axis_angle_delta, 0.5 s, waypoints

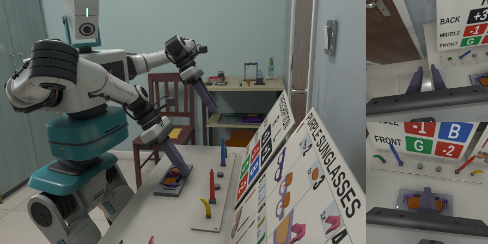R 445 -84 34, 52 8 -85, 15 -99 0, 0. L 436 214 153, 49 7 -87, 16 -99 1, 27. Base. Camera 784 -831 438, -39 87 -29, 92 39 -6

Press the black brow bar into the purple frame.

right position: 1.4 1.7 3.0; rotation: -0.21 0.97 0.07 3.1; gripper: 0.0
left position: 0.1 0.0 0.0; rotation: 0.17 0.98 0.10 0.2
base: 0.0 0.0 0.0
